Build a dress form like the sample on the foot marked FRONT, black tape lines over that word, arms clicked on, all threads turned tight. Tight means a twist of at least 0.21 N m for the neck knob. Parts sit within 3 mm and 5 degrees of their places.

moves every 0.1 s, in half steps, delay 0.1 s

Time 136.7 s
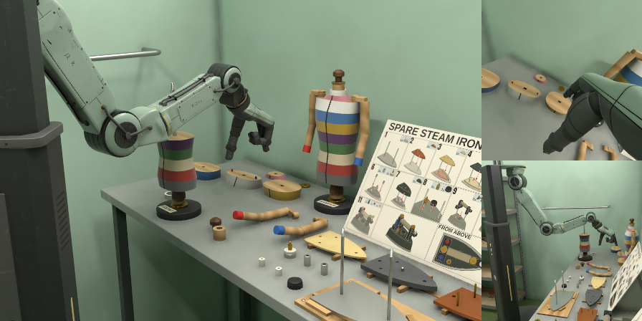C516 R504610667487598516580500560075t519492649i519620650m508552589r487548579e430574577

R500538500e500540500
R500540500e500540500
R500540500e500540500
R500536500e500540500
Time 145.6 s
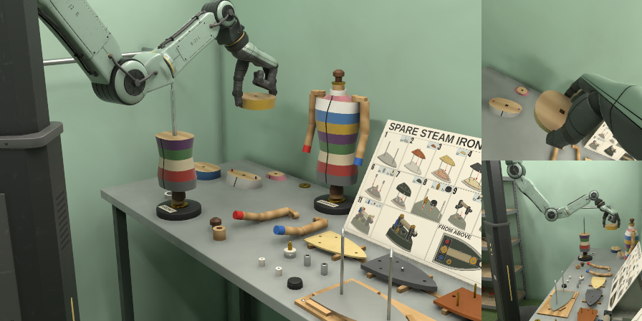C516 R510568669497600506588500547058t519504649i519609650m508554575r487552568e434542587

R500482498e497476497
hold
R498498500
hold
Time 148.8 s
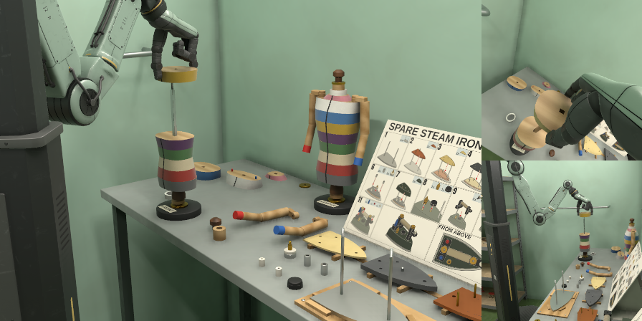C516 R456549651497600505579500562058t521504649i519609650m508554575r487552568e409553572

R488502499500500502500
hold
R500498500
hold
R500500500
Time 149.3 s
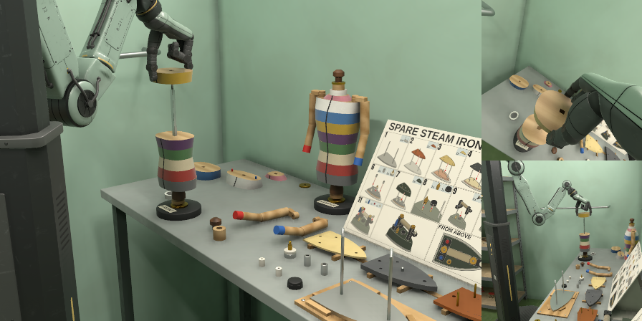C516 R455549651496600505579500561058t519504649i519609650m508554575r487552568e409553572

R500504500
R500508500
R500508500
R500508498
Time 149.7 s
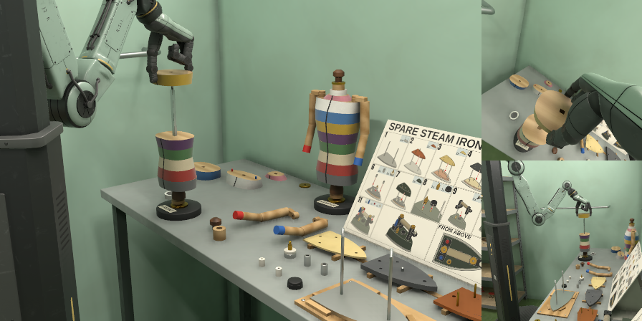C516 R455550651496600505579500562058t519504649i519609650m508554575r487552568e408553571

R499510498
R498510500
R500508500
R500508500
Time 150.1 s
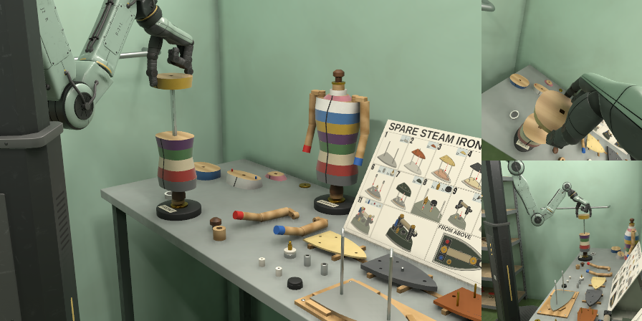C516 R455553651496600505579500561058t519504649i519609650m508554575r487552568e407554569

R500510500
R500510500
R500508500
R500508500
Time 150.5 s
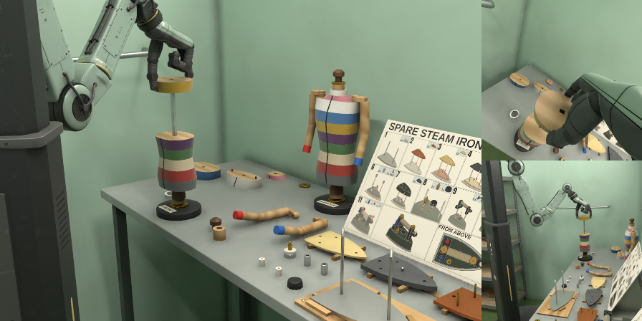C516 R455555651496600505579500561058t519504649i519609650m508554575r487552568e407554568

hold
Rt501518500i501482501
hold
hold
R500516498503500503500
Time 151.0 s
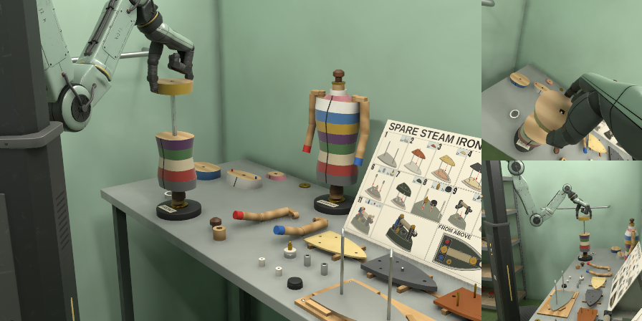C516 R455556651496600505579500562058t519505649i519609650m508554575r487552568e407554567

R500532498507500506500
R501526496510500509500
R503514497514500510500
R503508497517500513500
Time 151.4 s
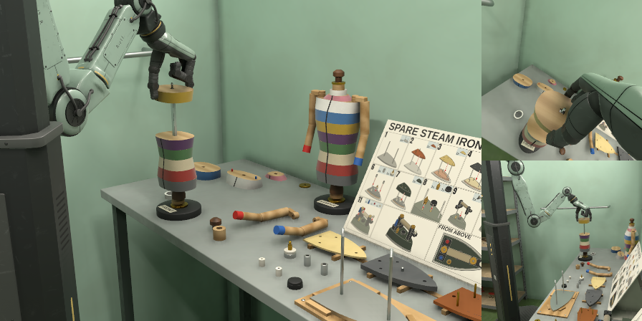C516 R455561651490599512579500562058t519505649i519609650m508554575r487552568e405556561

R501508496519500515500
R503510495519500515500
R503516495519500513500
R503536497516500512500
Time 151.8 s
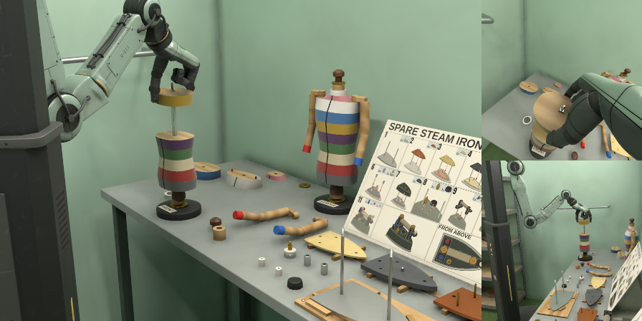C516 R455565650478594527579500562058t519505649i519609650m508554575r487552568e403557555

R503560497512500509500
R500574498507498506500
R500578498501496502500
R500566500
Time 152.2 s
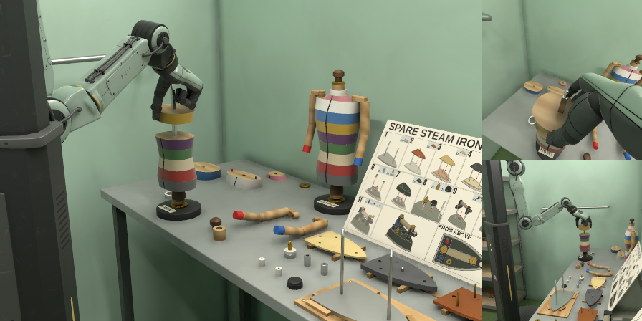C516 R455579650474592530577501563057t519505649i519609650m508554575r487552568e399558548

R500548500500498498500
R499524498
R499508498t501513500i501486500
R500500500t500504500i500495500
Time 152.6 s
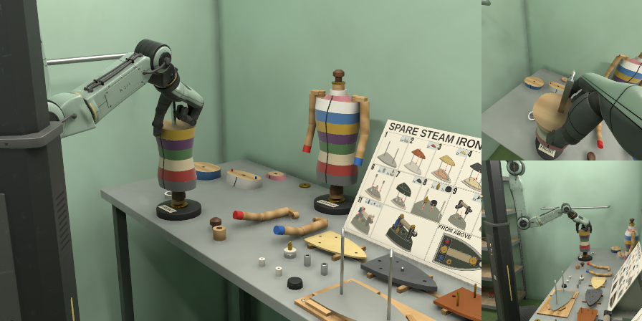C516 R455585650474592530577500564058t519504649i519609650m508554575r487552568e397558546

Rt500499500i500501500
hold
hold
Rt500499500i500500501
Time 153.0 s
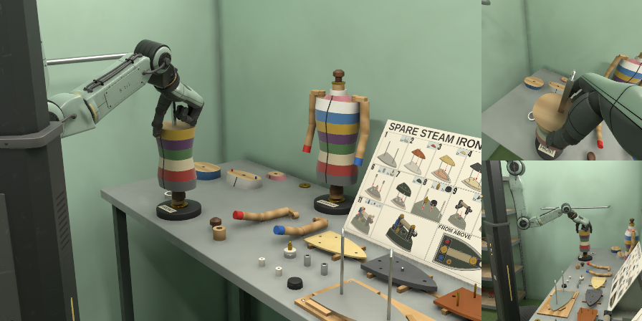C516 R455585650474592530577500564062t519502649i519612651m508554575r487552568e397558546

Rt500497500i500502500
Rt500492500i500506500m500499504r500499503
Ri500507499m500499507r500499506
Rt500496500i500504500m500500507r500499506
Ri501500500m500500507r500499506
Rm500500507r500498505
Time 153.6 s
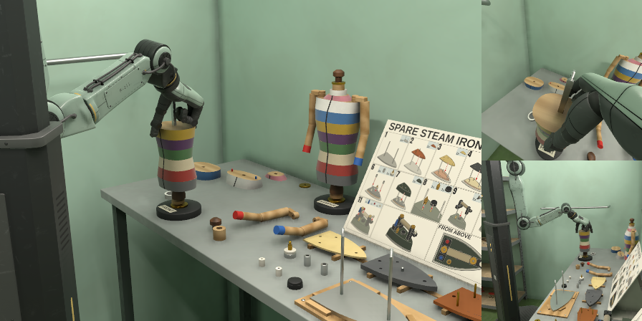C516 R455585650474592530577500564072t519494649i519618650m508553583r487550575e397558546

Rm500500506r500498505
hold
hold
R511474488t501498500i500503500
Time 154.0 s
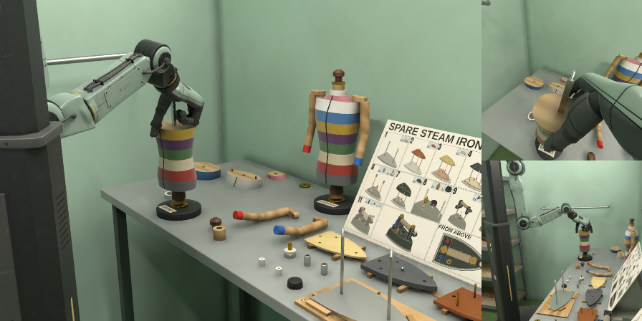C516 R455585650474592530577500564072t519494649i520617650m508553589r487548579e397558546

R526448478500502500500
R545444470498508500500t500498500
R564454468496514499500
R578466476494520499500
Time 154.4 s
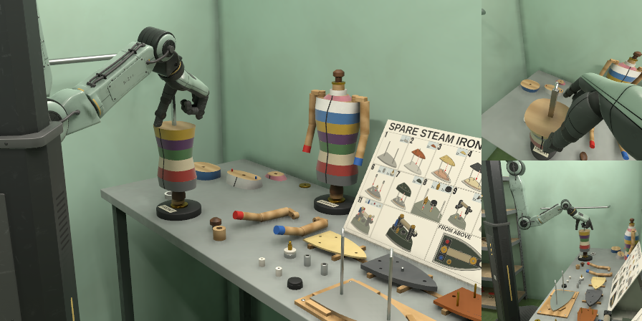C516 R465574644477592531581500559076t519492649i520620650m508553589r487548579e401558549

R584476484490526500500
R582484492490528500500
R575488496490526498500
R561490497490522498500
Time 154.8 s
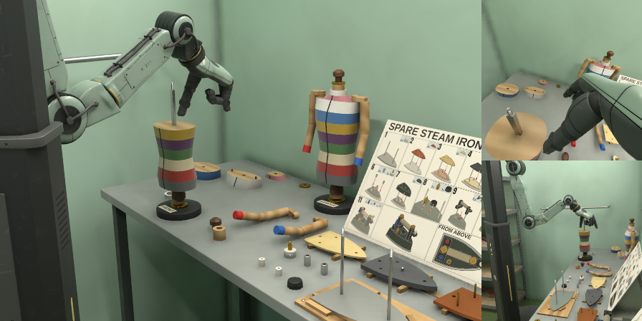C516 R481570641482594529590504544076t519492649i520620650m508553589r487548579e410556557

R546492497494518499500
R525496500497510497500
R508500500
R500500500
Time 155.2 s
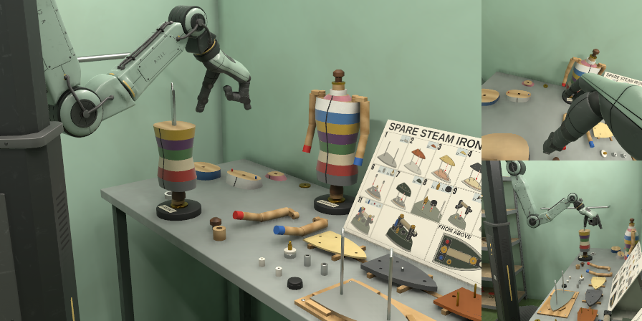C516 R489569641486595527594504535076t519492649i520620650m508553589r487548579e414555560

R498500500500500500500
hold
B505500502
B514500505
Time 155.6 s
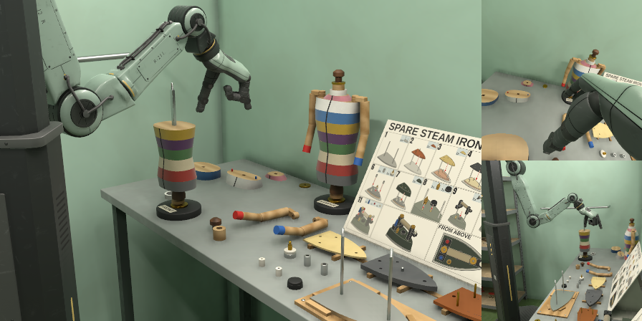C516 R489569641486595527594504535076t519492649i520620650m508553589r487548579e414555561

B523500508
B532500510
B540500513
B546501516
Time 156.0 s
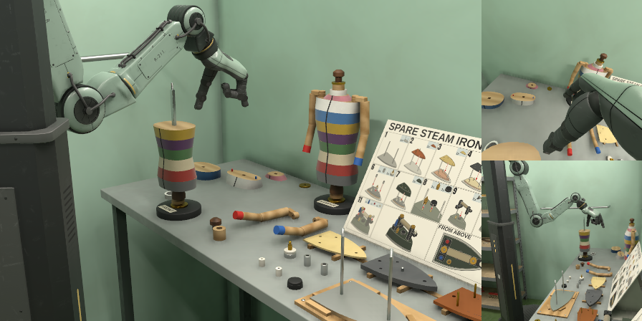C516 R486569658485595527593504537076t519492649i520620650m508553589r487548579e413555575

B552501519
B556501518
B558501519
B559501520
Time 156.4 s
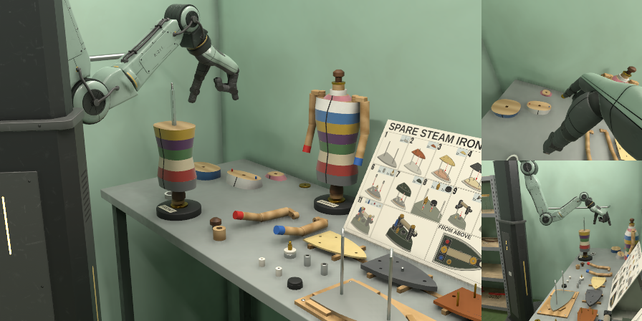C516 R478569687483595526590504543076t519492649i520620650m508553589r487548579e410555600

B559501520
B557501519
B552501517
B547501515
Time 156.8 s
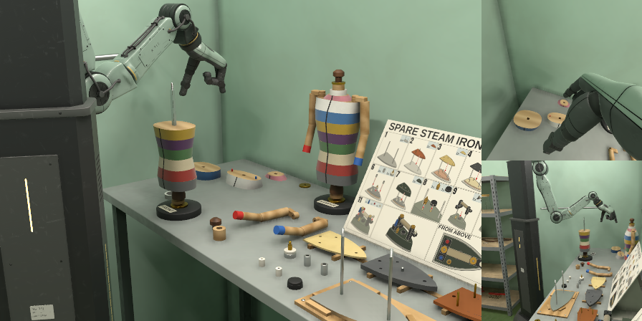C516 R469569714482595525588504548076t519492649i520620650m508553589r487548579e405555626

B540501513
B533501510
B524500507
B514500504
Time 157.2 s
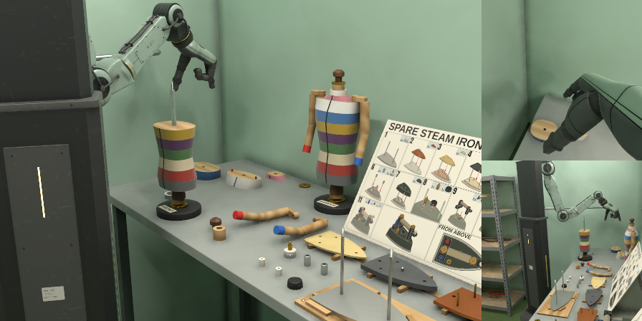C516 R462570735481595524586504551076t519492649i520620650m508553589r487548579e402555641

B505500502
hold
hold
hold
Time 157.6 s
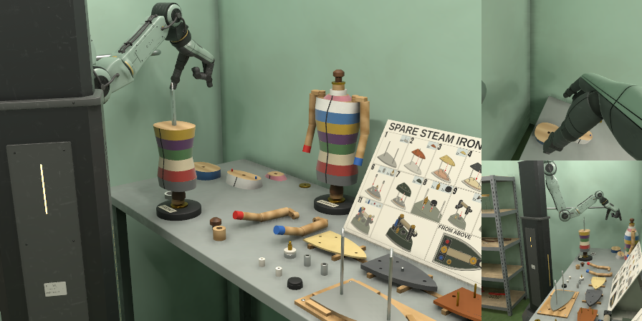C516 R461569736481595524586504551076t519492649i520620650m508553589r487548579e402555643

hold
R503534503
R506566500500502498500
R509584498500504498500
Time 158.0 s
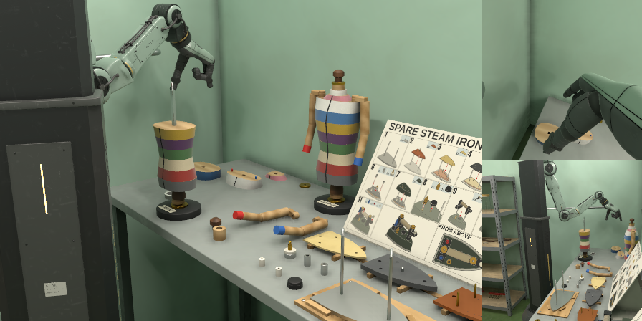C516 R462574737481595524586504551076t519492649i520620650m508553589r487548579e400555641

R508592500500504498500
R510596502501504496500
R509598504499504496500
R508598502499504496500
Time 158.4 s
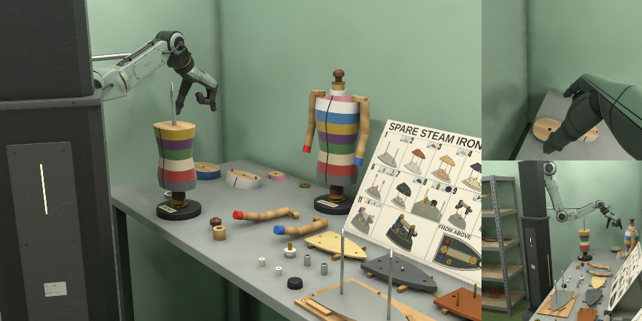C516 R464597737484596524587503549076t519492649i520620650m508553589r487548579e398556637

R508598500501504496500
R508596500501504496500
R508594500501504496500
R508586502501504496500
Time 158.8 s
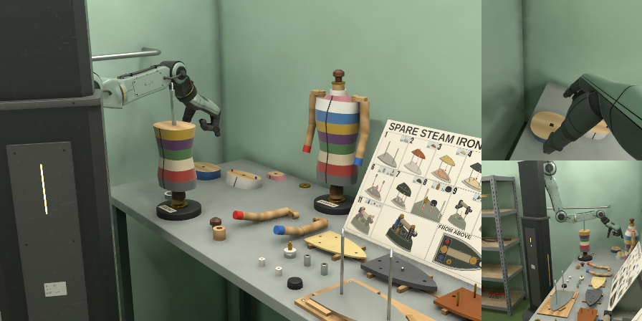C516 R466618737486596524589501547076t519492649i520620650m508553589r487548579e398556637

R506574501
R502556500500502498500
R500540498
R500520500
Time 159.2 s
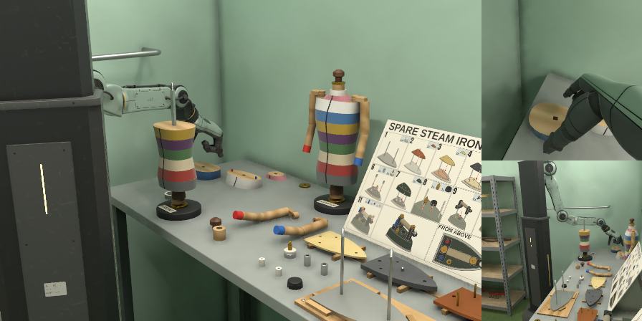C516 R467631737487596524589501545076t519492649i520620650m508553589r487548579e399556639

R500506500
hold
hold
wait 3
R500510502
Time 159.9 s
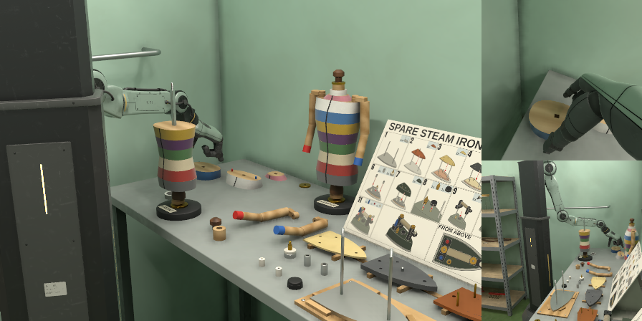C516 R467632737488596524589500545076t519492649i520620650m508553589r487548579e399556640

R497520503
R498526501
R500526500
R502522500
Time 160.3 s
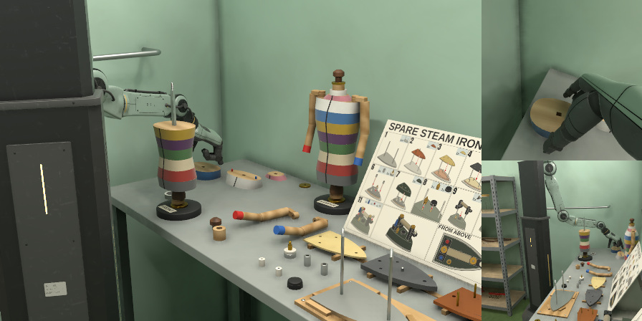C516 R467637738488596524589500545076t519492649i520620650m508553589r487548579e400555641

R500516500
R500508500
hold
hold
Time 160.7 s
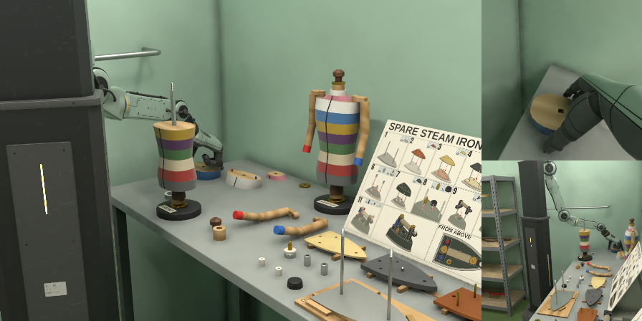C516 R467640738488596524589500545076t519492649i520620650m508553589r487548579e401555642

Rt500502500i500499500
Rt500505500i500496500
Ri500496500
Rt500504500i500496500
Rt500504500i500495500
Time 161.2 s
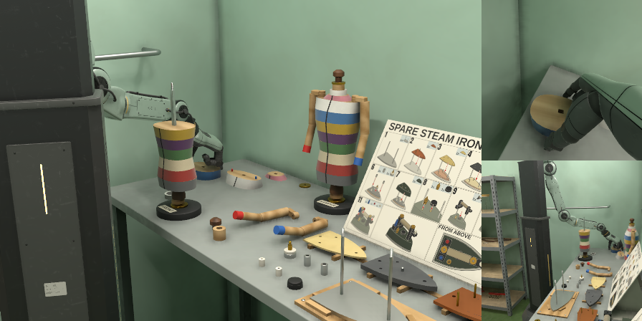C516 R467640738488596524589500545067t520498649i520614650m508553589r487548579e401555642

Rt500504500
Rt500504500i500496500
Rt500504500i500496500
Rt500504500i500496500
Rt500500499i500501500
Rt500506501i500494501m500500499r500500499
Rt500513501i500486501m500500496r500500497
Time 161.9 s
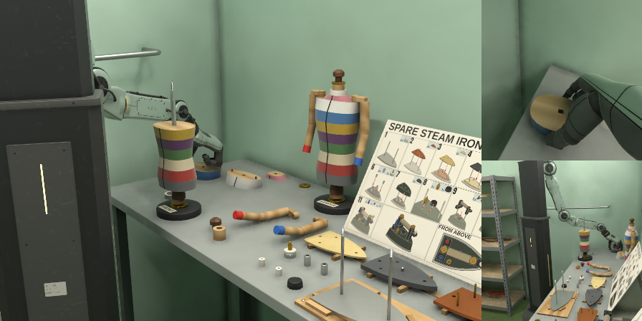C516 R467640738488596524589500545059t520503649i520610650m508553589r487548579e401555642

Rt501520500i501480500r500500496
Rt501519500m500500496
Ri501481500m500500496r500500497
Rm500500496r500500497
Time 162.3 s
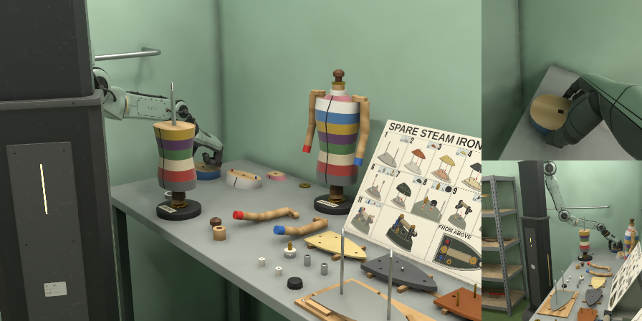C516 R467640738488596524589500545057t520504649i520607650m508553583r487548574e401555642

Rt500519500m500500496r500500497
R498494500m500500496r500501497
R498464500r500501497
R500428500m500500497r500501497
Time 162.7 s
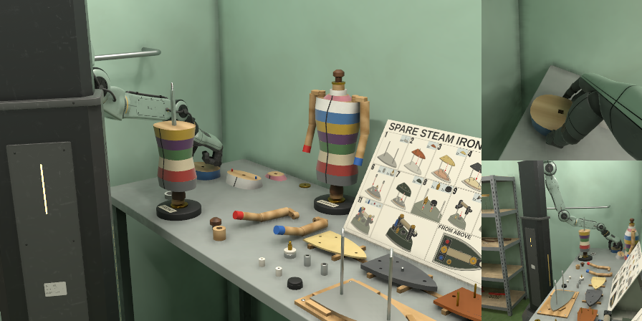C516 R467634738488596524589500545057t519504649i519607650m508553579r487549571e400555641

R499402498500498502500
R498392493500494502500m500501498r500501498
R497390495499494504500
R495392497499496506500
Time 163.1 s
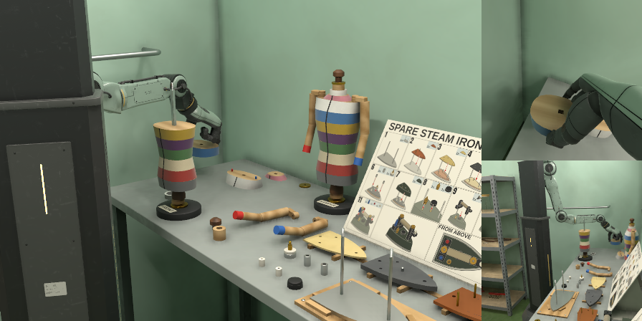C516 R466611737485596524588502547057t519504649i519607650m508554576r487550568e397557637

R492390498r500501499
R487390501499500504500
R481390503499498504500
R477392502499498504500
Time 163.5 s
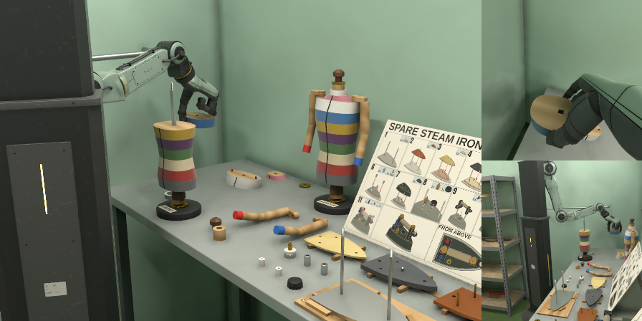C516 R462587737483596524588503548057t519504649i519607650m508554576r487551567e398556638

R474396504499498506500
R476402504
R479418503499496504500
R483438502
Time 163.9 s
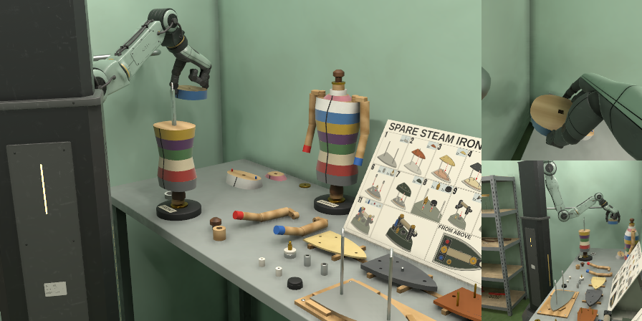C516 R457568737481595523587506549057t519504649i519607650m508554576r487551567e401555643

R491464502499498504500
R498486501
hold
hold
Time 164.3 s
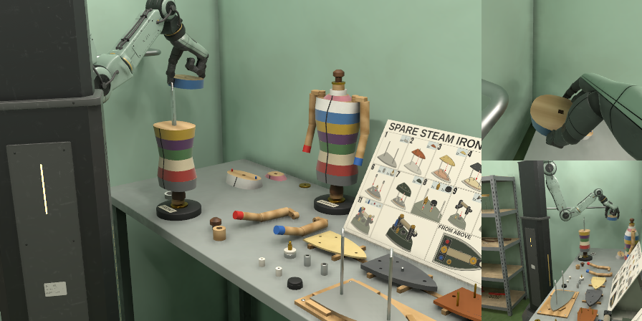C516 R456566737479595523586507550057t519504649i519607650m508554576r487551567e402554645

hold
B496500497
B488500493
B478500488
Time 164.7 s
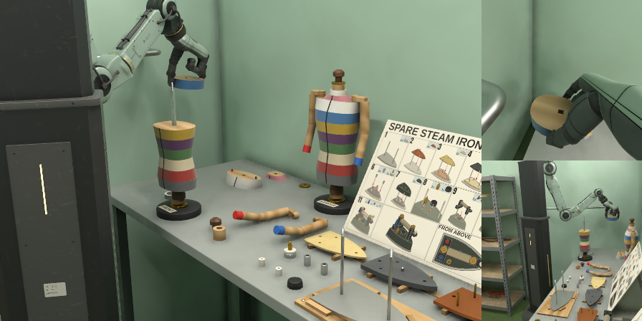C516 R458566735479595522587507549057t519504649i519607650m508554576r487551567e403554642

B470500483
B463501478
R501496494 B456501474
B451501473
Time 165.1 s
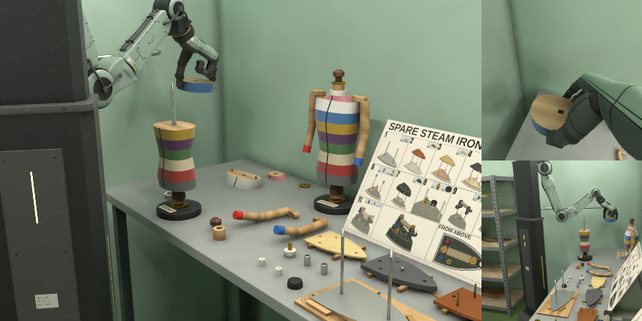C516 R468566714481595524590507543057t519504649i519607650m508554576r487551567e407554626

B446501470
B442502467
B440502466
R501498496 B440502467
